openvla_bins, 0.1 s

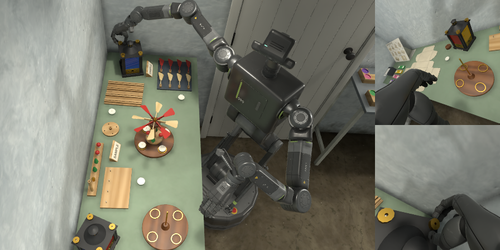R -389 -483 1941, -10 57 81, -99 -13 -2, 27, tips 14 26 124, 24 68 125, 6 68 125, -10 40 64, -22 39 58. L 99 298 1319, -10 57 81, 74 -51 45, 96, tips 15 12 123, 21 -106 124, 4 -106 125, -13 -107 122, -28 -104 102. Base. Camera 1521, 10 -57 -81

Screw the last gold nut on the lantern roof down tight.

128 128 128 130 118 115 48 128 128 128 128 128 128 128 128 128 128 128 128 128 128 128 128 128 128 128 128 128 255 128 128 128 128 128 128 128 128 128 128 128 128 128 128 128 128 128 128
